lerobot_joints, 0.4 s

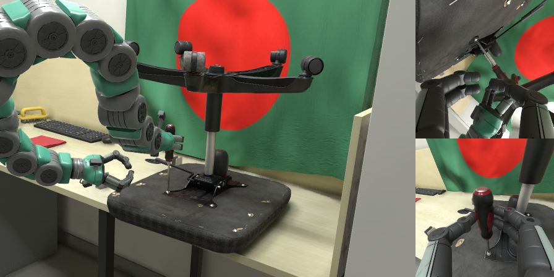R joints 19 11 11 31 -44 -16 92, 776 -335 239, 95 16 -25, 16 -99 -2, 25, tips 0 -21 144, 12 21 146, -12 21 146. L joints -30 16 -12 30 5 -24 -113, 683 -266 156, 75 -65 -13, 57 53 63, 12, tips 0 15 129, 12 -14 130, -12 -14 130. Camera -406 -931 591, 90 36 -25, 39 -92 7
{"right_j1.pos": 18.6, "right_j2.pos": 10.6, "right_j3.pos": 10.6, "right_j4.pos": 31.2, "right_j5.pos": -43.7, "right_j6.pos": -15.9, "right_j7.pos": 92.3, "right_grip.pos": 20, "right_thumb_x.pos": 0.0, "right_thumb_y.pos": -21.4, "right_thumb_z.pos": 144.3, "right_index_x.pos": 11.5, "right_index_y.pos": 21.1, "right_index_z.pos": 145.7, "right_middle_x.pos": -11.5, "right_middle_y.pos": 20.8, "right_middle_z.pos": 145.6, "left_j1.pos": -29.5, "left_j2.pos": 15.8, "left_j3.pos": -12.5, "left_j4.pos": 30.3, "left_j5.pos": 5.2, "left_j6.pos": -24.1, "left_j7.pos": -113.3, "left_grip.pos": 10, "left_thumb_x.pos": 0.0, "left_thumb_y.pos": 15.3, "left_thumb_z.pos": 129.2, "left_index_x.pos": 11.5, "left_index_y.pos": -14.3, "left_index_z.pos": 130.2, "left_middle_x.pos": -11.5, "left_middle_y.pos": -13.9, "left_middle_z.pos": 130.3}

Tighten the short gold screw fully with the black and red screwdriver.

{"right_j1.pos": 5.7, "right_j2.pos": 9.5, "right_j3.pos": 6.0, "right_j4.pos": 33.0, "right_j5.pos": 3.9, "right_j6.pos": -18.9, "right_j7.pos": 78.7, "right_grip.pos": 8, "right_thumb_x.pos": 0.0, "right_thumb_y.pos": 6.0, "right_thumb_z.pos": 132.0, "right_index_x.pos": 11.5, "right_index_y.pos": -2.4, "right_index_z.pos": 135.9, "right_middle_x.pos": -11.5, "right_middle_y.pos": -0.4, "right_middle_z.pos": 136.8, "left_j1.pos": -29.6, "left_j2.pos": 15.8, "left_j3.pos": -12.4, "left_j4.pos": 30.3, "left_j5.pos": 5.3, "left_j6.pos": -24.1, "left_j7.pos": -113.3, "left_grip.pos": 10, "left_thumb_x.pos": 0.0, "left_thumb_y.pos": 15.4, "left_thumb_z.pos": 129.2, "left_index_x.pos": 11.5, "left_index_y.pos": -14.4, "left_index_z.pos": 130.2, "left_middle_x.pos": -11.5, "left_middle_y.pos": -13.9, "left_middle_z.pos": 130.2}
